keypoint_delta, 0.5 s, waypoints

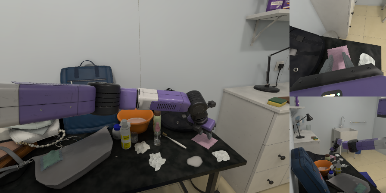R 304 431 566, 42 84 35, 63 0 -77, 36. Camera 470, 0 36 93, 100 1 0

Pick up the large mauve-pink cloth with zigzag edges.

R505524502499499501499499501
